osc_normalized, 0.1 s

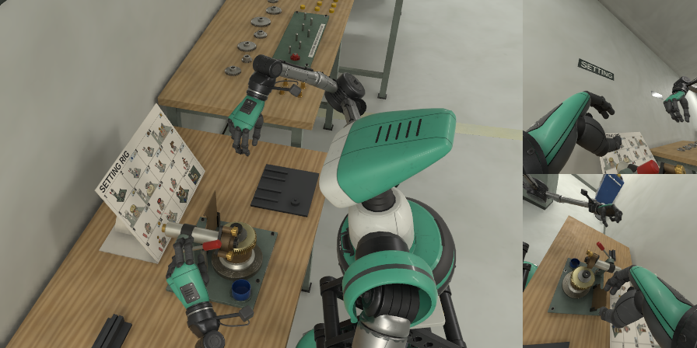R 377 -273 337, -1 0 -100, 57 82 0, 30, tips 14 24 124, 24 69 125, 6 70 125, -10 41 66, -21 39 59. L 496 75 308, 6 -98 -17, -48 12 -87, 42, tips 14 -18 124, 23 -75 126, 6 -75 125, -10 -40 66, -22 -39 60. Base. Camera 337 922 1321, 0 -74 -67, -100 -1 1

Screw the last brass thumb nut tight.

done
